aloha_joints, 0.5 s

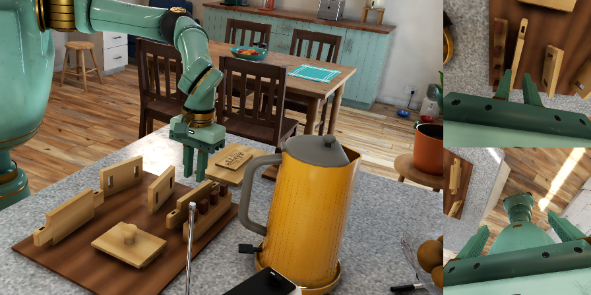R joints 136 19 -91 94 -91 123 -144, 346 -44 447, 0 0 -100, 0 -100 0, 110. L joints 91 68 -98 72 122 -96 -13, 468 530 118, 0 -1 -100, -71 -70 1, 22. Torso joints 426. Base. Camera 1275 375 568, -88 23 -42, 22 97 8
[1.589, 1.195, -1.714, 1.262, 2.124, -1.668, -0.224, 0.20, 2.369, 0.331, -1.586, 1.645, -1.596, 2.150, -2.520, 1.00, 0.426, 0.000, 0.000, 0.000]

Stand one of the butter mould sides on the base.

[1.507, 1.160, -1.712, 1.203, 2.078, -1.564, -0.281, 0.20, 2.369, 0.331, -1.586, 1.646, -1.595, 2.150, -2.519, 1.00, 0.426, 0.000, 0.000, 0.000]
